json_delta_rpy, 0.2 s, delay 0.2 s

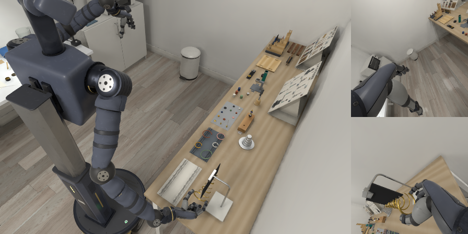R 21 -630 919, 98 -17 -1, -17 -95 -25, 41, tips 15 8 124, 15 85 125, 6 44 64, -10 42 57, -22 41 52. L 546 42 1322, 0 0 -100, -100 0 0, 96, tips 15 12 123, 21 -106 124, 4 -106 125, -13 -107 122, -28 -104 102. Base. Camera -421 -689 1945, 61 27 -74, 43 -90 3

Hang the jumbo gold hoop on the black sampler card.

{"right": {"position": {"x": 0.2, "y": -3.6, "z": 1.0}, "rotation": {"roll": -0.1, "pitch": -0.5, "yaw": 0.5}, "grip": 0.27}}
